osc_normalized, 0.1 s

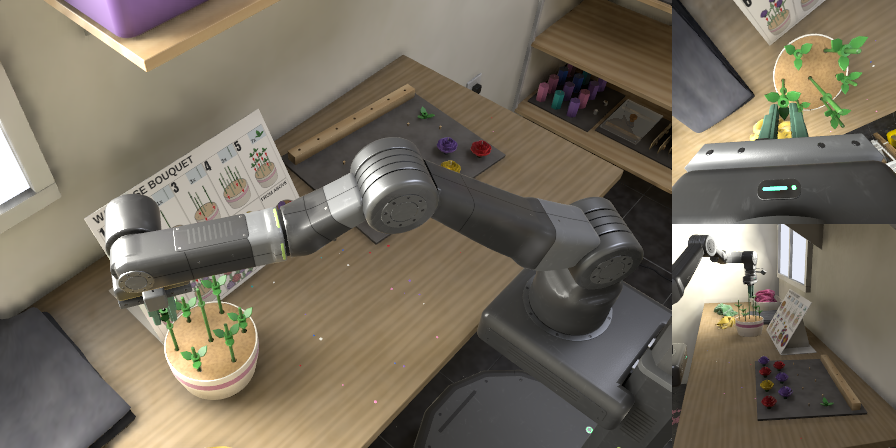R 512 575 1046, 0 0 -100, -48 -88 0, 15. Base. Camera -121 824 1988, 45 -47 -76, -72 -69 0

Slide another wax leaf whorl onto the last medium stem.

[0.000, -0.001, -0.049, 0.000, 0.000, 0.000, 0.76, 0.000, 0.000, 0.000]
